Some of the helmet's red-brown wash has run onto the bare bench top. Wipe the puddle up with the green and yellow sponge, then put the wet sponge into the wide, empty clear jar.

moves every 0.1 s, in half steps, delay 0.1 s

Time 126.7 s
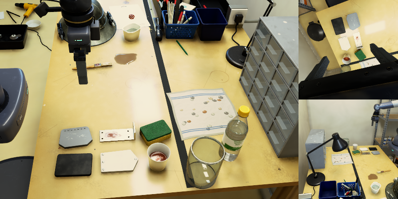C543 R464625409500600499488501599110e385540422

hold
R509510504499498502500
R522528509498496504496
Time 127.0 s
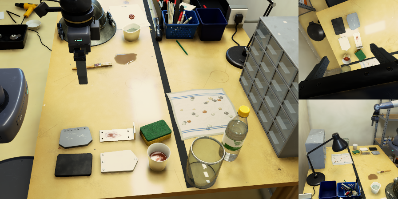C543 R464626409500600499488501599110e385540422

R541548515499494508500
R557564519497492512500
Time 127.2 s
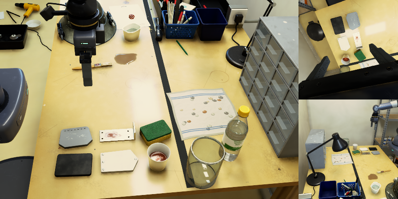C543 R467629410498600499486501599106e389541422

R564574522497490512500
R566578525495488511496
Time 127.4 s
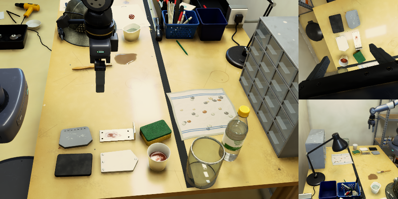C543 R474637412493600497483501598106e399542421

R566578525495488511500
R566576525497488512500
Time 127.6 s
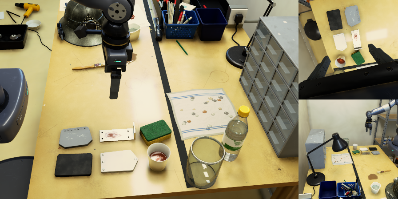C543 R482646415489599495478502598102e411546421

R566576523497488512500
R566576523497490512495
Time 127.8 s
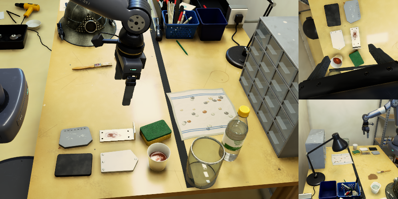C543 R489654418484598494474502596102e423551422

R566576525497490512500
R566578525495488511500
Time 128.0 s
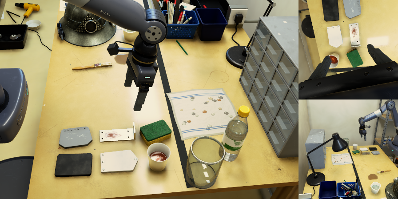C543 R497663420479597492470502595097e434559424

R564576524495488511500
R566576523497490512496
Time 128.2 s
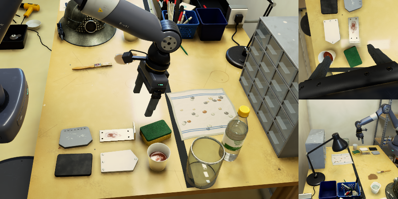C543 R504671423475596489465502594097e445568426

R566574523497490512500
R563572521495488511500
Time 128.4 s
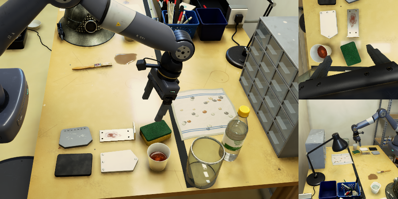C543 R512680426470595487462501592093e454579428

R553562519496490509500
R540544514500494506500
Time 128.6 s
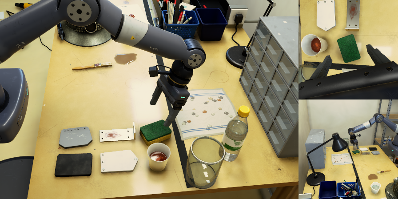C543 R518688428467593484458501591093e461592431

R523524507499496502500
R507508503500498500500
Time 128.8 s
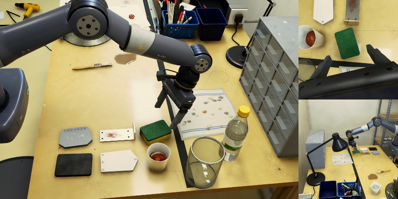C543 R522692429465592483456500590093e465602432

hold
hold
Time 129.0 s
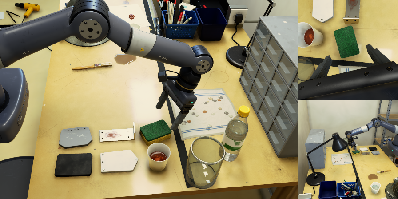C543 R523693430465592483456500590093e466605432

hold
hold
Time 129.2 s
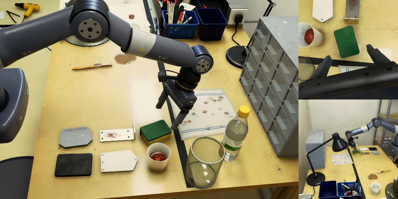C543 R523693430465592483456500590093e466605432

hold
R497496497
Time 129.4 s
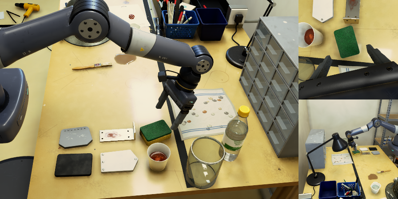C543 R523693430465592483456500590093e466604432

hold
hold
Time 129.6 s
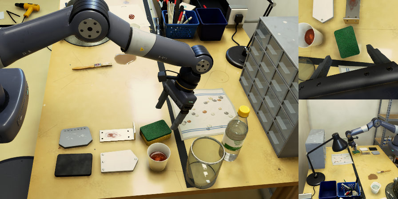C543 R523692429465592483456500590093e466604432

hold
R496518498500500500495
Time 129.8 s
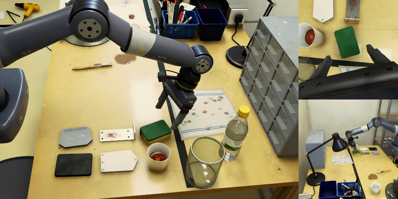C543 R523692429465592483456500590093e466604432

R495536496500500500490
R493548495
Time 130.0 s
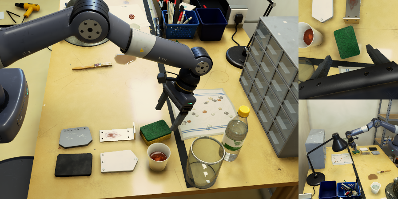C543 R522695429465592483456500590087e466605432

R493552495500498500497
R493548495
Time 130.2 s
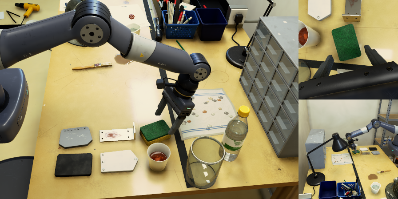C543 R522701429465592483456500590080e467607432

R493540495500500500460
R497524497
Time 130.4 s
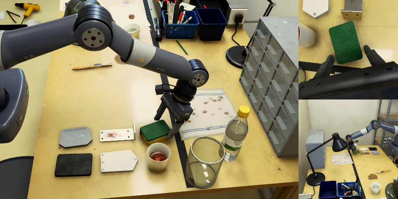C543 R521706428465592482455500589076e468611432

R498510499
hold
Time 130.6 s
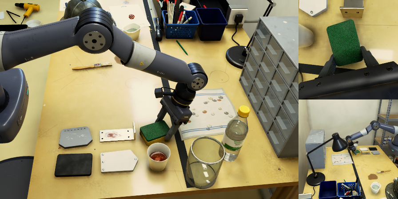C543 R521708428465592482455500589059e468613432

hold
hold
